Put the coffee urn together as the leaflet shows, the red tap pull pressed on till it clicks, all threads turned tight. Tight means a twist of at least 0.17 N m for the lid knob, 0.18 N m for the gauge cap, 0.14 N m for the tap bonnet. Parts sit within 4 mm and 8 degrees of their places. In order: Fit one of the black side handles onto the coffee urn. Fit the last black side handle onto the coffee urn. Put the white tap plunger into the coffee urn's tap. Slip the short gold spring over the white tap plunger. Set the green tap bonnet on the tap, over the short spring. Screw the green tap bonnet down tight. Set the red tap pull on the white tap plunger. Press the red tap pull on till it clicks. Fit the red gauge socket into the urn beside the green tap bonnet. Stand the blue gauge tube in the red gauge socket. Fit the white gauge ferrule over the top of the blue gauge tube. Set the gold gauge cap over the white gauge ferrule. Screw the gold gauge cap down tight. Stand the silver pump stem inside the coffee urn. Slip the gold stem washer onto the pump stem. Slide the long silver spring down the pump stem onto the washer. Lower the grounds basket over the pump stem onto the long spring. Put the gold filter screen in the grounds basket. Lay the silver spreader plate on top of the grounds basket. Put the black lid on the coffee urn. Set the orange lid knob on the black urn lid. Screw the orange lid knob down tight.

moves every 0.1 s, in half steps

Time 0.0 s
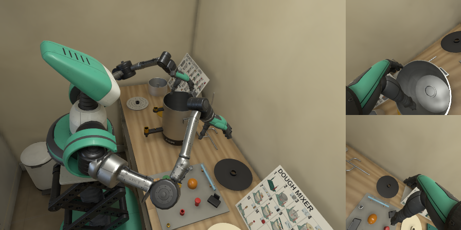C540 R550674427500600501596500527096t515488623i521606624m504606625r487607622l472604602e500675356 L520680514501600500404500473096t515512623i521394624m504394625r487393622l472396602e438673556

hold
hold
Ri501500500r500489501l500498501
Ri502500500m501500500r500458494l502476507
Ri502500500m502500500r502437467l506446496
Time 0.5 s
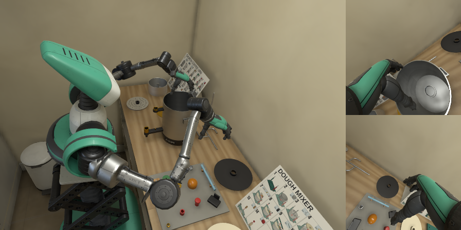C540 R550674427500600501596500527096t515488623i522605624m504606625r487589622l472597606e500675356 L520680514501600500404500473096t515512623i521394624m504394625r487393622l472396602e438673556

Rm502500500r503451448l507440468
Rl505463455
Rl501490466
Rl500500486
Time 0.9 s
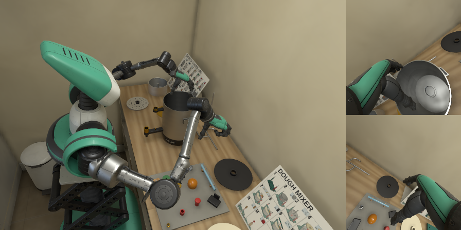C540 R550674427500600501596500527096t515488623i523606624m506606625r490540571l478538564e500675356 L520680514501600500404500473096t515512623i521394624m504394625r487393622l472396602e438673556

Rr500500498l500502495
Rr500501496l500501497
Li501500500r500511501l500502501
Rr500500498 Li502500500m501500500r500542494l502524507
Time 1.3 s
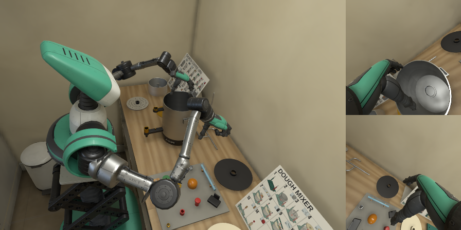C540 R550674427500600501596500527096t515488623i523606624m506606625r490540567l478539560e500675356 L520680514501600500404500473096t515512623i522395624m504394625r487401622l472398604e438673556

Rr500500499 Li502500500m502500500r502563467l506554496
Lr503549448l507560468
Ll505537455
Ll501510466
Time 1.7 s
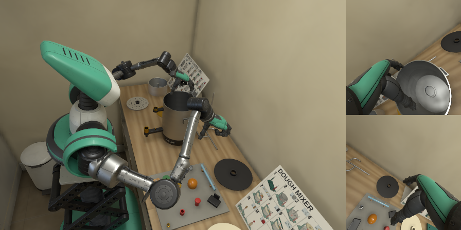C540 R550674427500600501596500527096t515488623i523606624m506606625r490540566l478539560e500675356 L520680514501600500404500473096t515512623i523394624m506394625r490460574l479462576e438673556

Ll500500486
Lr500500495l500499494
hold
R498502504504500502500 Lr500500498
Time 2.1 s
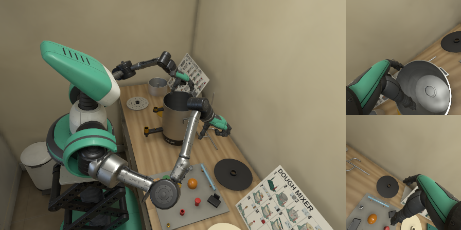C540 R550674427500600501596500527096t515488623i523606624m506606625r490540566l478539560e500675356 L520680514501600500404500473096t515512623i523394624m506394625r490460567l479461560e438673556

R494504508508500506500 Lr500500499
R490506514514500510500e498502496
R488508518520502514500e494502488
R484510524528504518500e494504488
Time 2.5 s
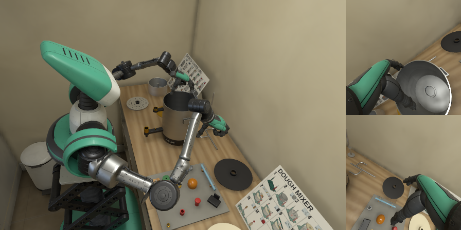C540 R548675430494599509596503527096t515488623i523606624m506606625r490540566l478539560e499676355 L520680514501600499404500473096t515512623i523394624m506394625r490460566l479461560e438673556

R478510528534504524500e492508484
R472508532540506530500e490510482
R470500536544508536500e488510480
R466494538548512542500e488510480
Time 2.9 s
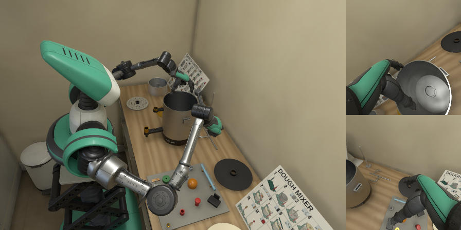C540 R541676439473588539595518525096t515488623i523606624m506606625r490540566l478539560e498677352 L520680514501600499404500473096t515512623i523394624m506394625r490460566l479461560e438672556

R462484538552514550500e486512476
R460474534556518558500e484514474
R464460530560520566500e480514470
R468446524562522574500e478512470
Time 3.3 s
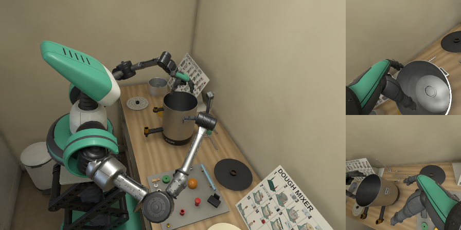C540 R533669447451550572585546526096t515488623i523606624m506606625r490540566l478539560e495680347 L520680514501600499404500473096t515512623i523394624m506394625r490460566l479461560e438673556

R476432516563524582500e478510470
R488420506563526592500e476508468
R502412496563526600500e476510470
R518404484565526608500e476510472
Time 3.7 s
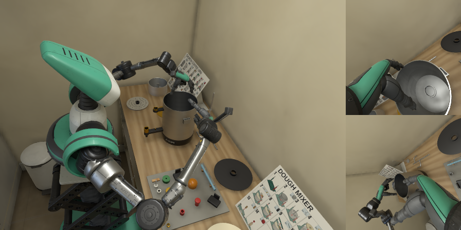C540 R531650449456481588550576541096t515488623i523606624m506606625r490540566l478539560e490681341 L520680514501600499404500473096t515512623i523394624m506394625r490460566l479461560e438673556

R532404474565524614500e476510474
R548406464567520620500e476508474
R564418458569518626500e478506478
R578440455569516632500e482508482
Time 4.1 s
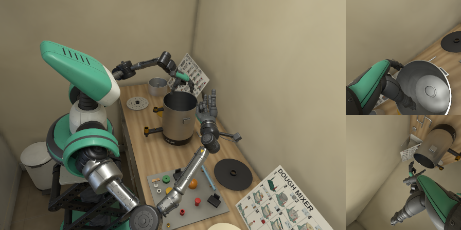C540 R544630441510427567493567574096t515488623i523606624m506606625r490540566l478539560e485683336 L520680514501600499404500473096t515512623i523394624m506394625r490460566l479461560e438673556

R588468455569514636500e484508486
R590502461567512636500e488508490
R584538469563510634500
R572570474557510632500
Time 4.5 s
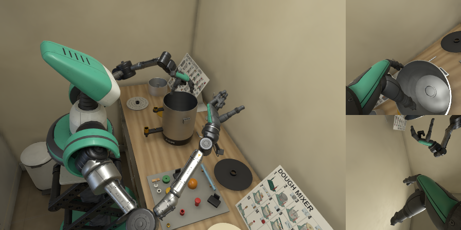C540 R564633432579448533464503593096t515488623i523606624m506606625r490540566l478539560e483684334 L520680514501600500404500473096t515512623i523394624m506394625r490460566l479461560e438673556

R558596480553510630500
R542618486547514626500
R524634490541516622500
R508636490533520616500
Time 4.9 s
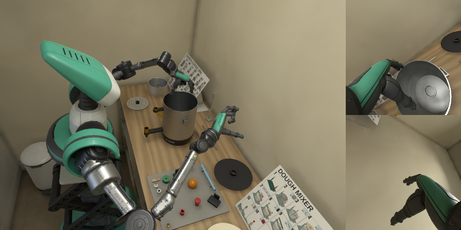C540 R573659428596520518494451587096t515488623i523606624m506606625r490540566l478539560e481684332 L520680514501600500404500473096t515512623i523394624m506394625r490460566l479461560e438673556

R494632488527522608500
R484624482521526600500
R478612478513528594500
R474594474507528586500e510488506
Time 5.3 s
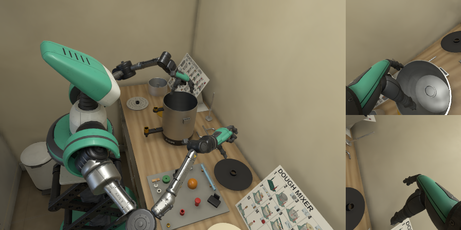C540 R569686425564576511543452577096t515488623i523606624m506606625r490540566l478539560e482685333 L520680514501600500404500473096t515512623i523394624m506394625r490460566l479461560e438673556

R474574472503526576500e512480506
R474556468500526566500e510478504
R474544468498522558500e512484508
R474530470498520550500e510482506
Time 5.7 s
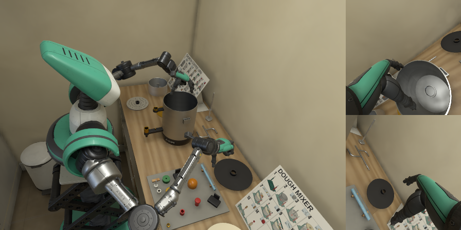C540 R562698418526596504571478567096t515488623i523606624m506606625r490540566l478539560e484681334 L520680514501600500404500473096t515512623i523394624m506394625r490460566l479461560e438672556

R478520474496518542500e510482506
R480510478496514534500e510482506
R484506482496510528500e508486506
R488504486498508520500e506490504
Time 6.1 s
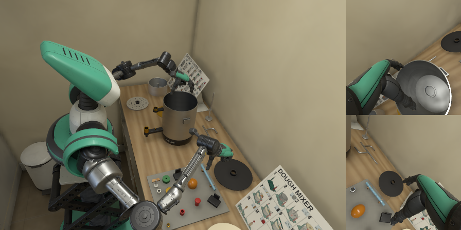C540 R558701414506600501580495560096t515488623i523606624m506606625r490540566l478539560e486678335 L520680514501600500404500473096t515512623i523394624m506394625r490460566l479461560e438673556

R492500492498506512500
hold
R498498500500500502500
R498500500
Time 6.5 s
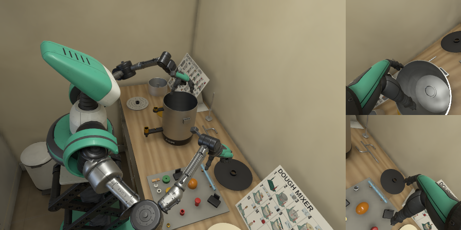C540 R557701413500600500581500558096t515488623i523606624m506606625r490540566l478539560e486677335 L520680514501600500404500473096t515512623i523394624m506394625r490460566l479461560e438673556

hold
hold
R500506496500498500500t500503501i500494501m500497500
R502512492500496500500t500509501i500488501m500491500
R502520488500494500500t500512501i500486501m500488500
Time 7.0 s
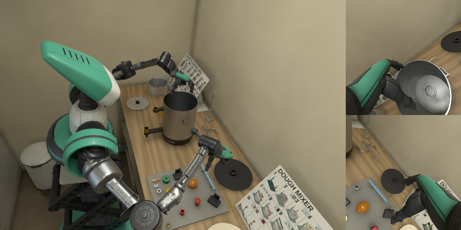C540 R556702413500600500580500560094t515492624i523598625m506602625r490540566l478539560e486677335 L520680514501600499404500473096t515512623i523394624m506394625r490460566l479461560e438673556

R504524484500494498500t500512500i501488500m500488500
R504530482500492498500t500511500i501489500m500488500
R506536480500490500500t500512500i500489500m500488500
R508540478500490500500t500514500i500489500m500488500
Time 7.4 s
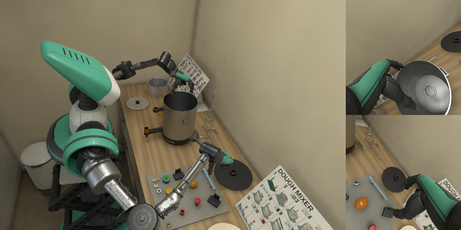C540 R557708409501600500577500564062t515507624i524583626m506586625r490540566l478539560e483678333 L520680514501600499404500473096t515512623i523394624m506394625r490460566l479461560e438673556

R512546476500490500500t500512500i500488500m500488500
R512548474500488500500t500510500i500495500m500488500
R514550474500488500500t500503500i500495500m500495500
R514552474500488500500t500502500m500496500
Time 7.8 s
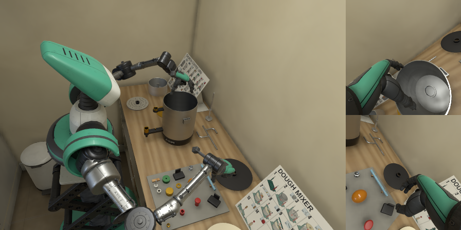C540 R560717404500600500572500570038t515520624i524573626m506572625r490540566l478539560e481680331 L520680514501600499404500473096t515512623i523394624m506394625r490460566l479461560e438673556

R512552476500488500500t500503500
R508552480500488502500t500510499i499495499m500494499r500500499l501500499
R508550484500488500500t500501500i500500499m500499500r499500500
R506548488500492500500t500499500i500501500m500501500r499500500
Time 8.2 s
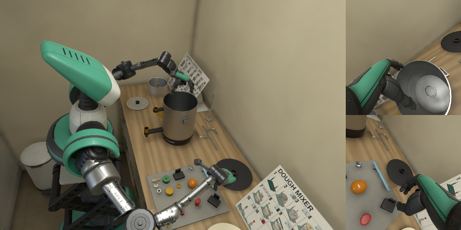C540 R562728400500600500566500575028t515526624i523568625m506568625r490540566l479539559e480683331 L520680514501600500404500473096t515512623i523394624m506394625r490460566l479461560e438673556

R502544494500496500500t500497500r500500501
R500538498500498500500
R500532500
R500526500
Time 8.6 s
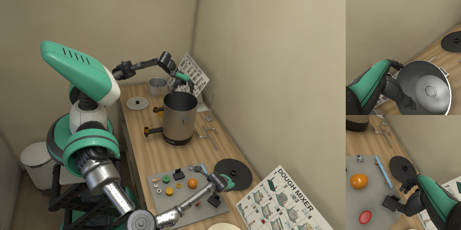C540 R563735399500600500564500577033t515523624i524570625m506571625r490540567l479539559e480685332 L520680514501600500404500473096t515512623i523394624m506394625r490460566l479461560e438673556

R498520500
R498512500r500500499
hold
hold
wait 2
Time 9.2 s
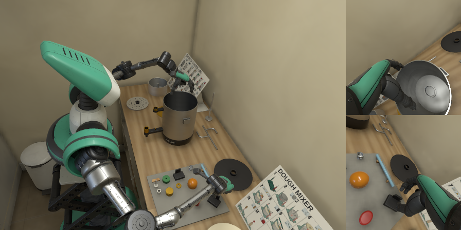C540 R563739399500600500564500577033t515523624i524570625m506571625r490540566l479539559e480686332 L520680514501600500404500473096t515512623i523394624m506394625r490460566l479461560e438673556

R506512504t500502500i500497500m500497500e506498506
R512526508t500504500i500495500m500495500
R510540508i500495500m500495500
R504544504t500504500i500495500m500495500
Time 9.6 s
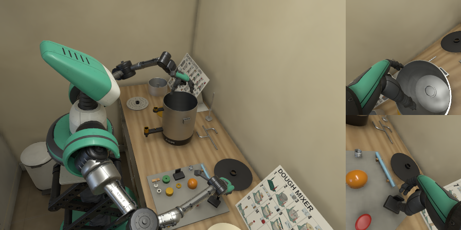C540 R564745401500600500564500577024t515526624i524565625m506566625r490540566l479539559e482687334 L520680514501600500404500473096t515512623i523394624m506394625r490460566l479461560e438672556

R500530500t500503500i500495500m500495500
Rt500503500i500495500m500495500
Rt500503500i500495500m500495500
R500500500t500504500i500494500m500495500 L498498500
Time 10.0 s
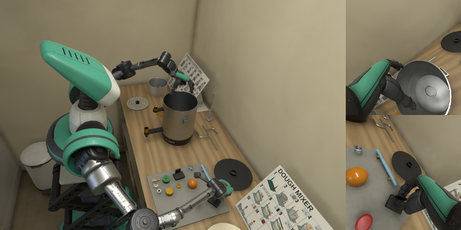C540 R565747400500600500564500577014t515530624i524559626m506559625r490540566l479539559e482688334 L520680514501600500404500473096t515512623i523394624m506394625r490460566l479461560e438672556

Rt500504500i500494500m500495500
Rt500504500i500494500m500495500
Rt500504500i500494500m500495500
Rt499504501m500495500
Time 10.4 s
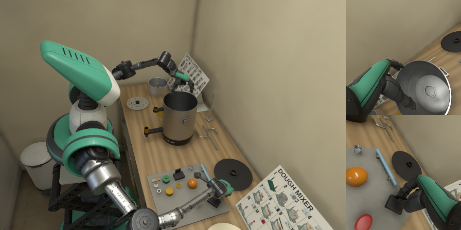C540 R565748400500600500564500577005t516534624i524553626m506554626r490540566l479539559e482689334 L520680514501600500404500473096t515512623i523394624m506394625r490460566l479461560e438672556

Rt499500500m500499500
Rt500506498i499496498m500498498
Rt501512495i498494497m500496496r500500497l500500498
Rt502515494i498494497m500494496
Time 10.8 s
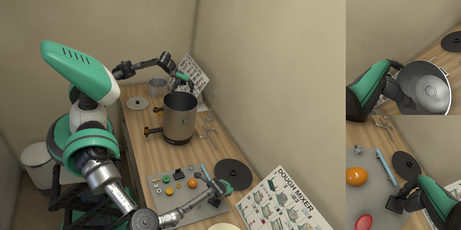C540 R565748400500600500564500577002t515535624i524551625m506553625r490540564l479539558e482689334 L520680514501600500404500473096t515512623i523394624m506394625r490460566l479461560e438672556

Rt502514495r500500497l501500497
Ri498492498m499493498r500500497
Ri498492497r500500497l501501498
R500486500r500500497l500500498 Lt500495501i500508501m500506500
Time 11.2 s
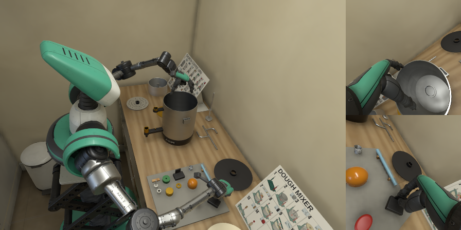C540 R565748400500600500564500577001t515535624i524551626m506552625r490540561l479539555e482689334 L520680514501600500404500473096t515512623i523394624m506394625r490460566l479461560e438672556

R500464500 Lt500489501m500511500
R498438508506502498500i499496498r500501497l500500498 Lt500492501i501507500m500510500
R494416524518502498500 Lt500494500i501504500
R492406546532502498500 Lt500495501i500503501
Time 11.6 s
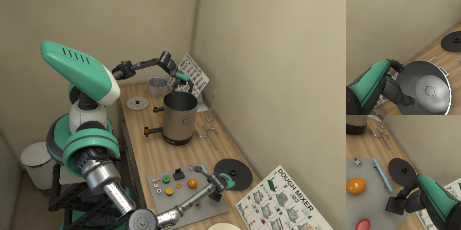C540 R564737403501600505565496576001t514534624i524548625m506552625r490541558l479540553e481686333 L520680514501600500404500473083t515502624i524404625m506405625r490460566l479461560e438672556

R488408568546502498500t504515495r500501498l500501499 Lt500484501i499508501m500507500r500499498l500499498
R481418584552504498500 Lt499500500i500501500m500501500r500499500l501500500
R475422592552506498500 Lt500504499
R471422596548508498500r499501499l500501499e498500498 L500496498496500500500r500500501l500500501
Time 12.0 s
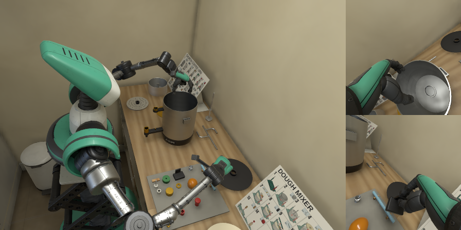C540 R561719419503593537566471569001t514534624i524548625m506552625r490542556l478541552e479686331 L520680514500600500404500473075t515497625i524407626m506407625r490459566l479461559e438672556

R467422596544508498500 L502490492486500502500
R465422594540508498500 L504480486474498504500
R461422594536510498500 L506472480464498506500
R457420592534510498500 L508466476456498506500
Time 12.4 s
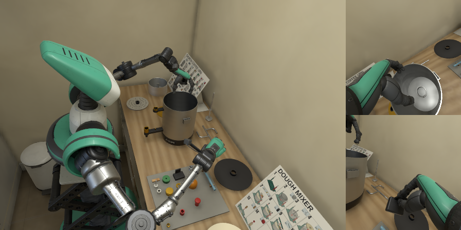C540 R553701441508578563570451552001t514534624i524548625m506552625r490542556l478541551e481686332 L521675511497598480404492473079t515500624i524406626m506406625r490459566l479461560e439673555

R453420590532510496500 L510464472450498508500
R449420588532510496500 L510464472446498508500
R445420588532512494500 L510464470446498508500
R443418584534512494500 L508464470446496508500
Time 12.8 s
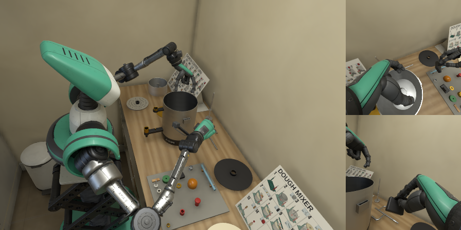C540 R543685460515562577570439536001t514534624i524548625m506552625r490542556l478541551e484692338 L523668503492584447405477478079t515500624i524406626m506406625r490459566l479461560e442675553

R441416580538512492500 L508464470446496508500
R442416572542510488500 L508466470446498508500
R440420564546508484500 L510466468446498508500
R446428548550504480500t505516495i499497499m499494496r500501500 L508468468448498508500
